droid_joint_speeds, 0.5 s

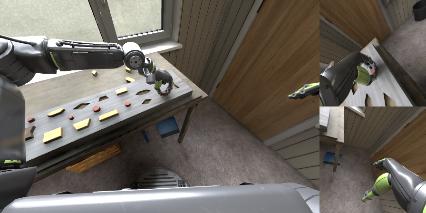R joints 114 113 -75 127 -90 91 -158, 278 -471 160, 1 0 -100, 99 -16 1, 96, tips 15 -12 123, 21 106 124, 4 106 125, -13 107 122, -28 104 102. L joints 109 24 -107 99 103 -41 4, 470 -38 67, 2 -1 -100, -38 92 -2, 10, tips 15 -36 123, 25 -60 125, 6 -61 125, -10 -43 56, -22 -42 51. Torso joints 243. Base. Head -2 51. Camera 96 -6 426, 63 -2 -78, -4 -100 0

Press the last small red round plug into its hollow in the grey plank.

[0.00, 0.00, 0.00, 0.00, 0.00, 0.00, 0.00, 0.00, 0.000, 0.000, 0.000, 0.000, 0.000, 0.000, 0.000, 0.000, 0.000, 0.000, 0.000, 0.000, 0.000, 0.000, 0.000, -0.14, 0.01, 0.14, -0.13, 0.21, -0.14, -0.50, 1.00, 0.000, 0.000, 0.000, 0.000, 0.000, 0.000, 0.000, 0.000, 0.000, 0.000, 0.000, 0.000, 0.000, 0.000, 0.000, 0.000, 0.000, 0.000, 0.000, 0.00, 0.00]
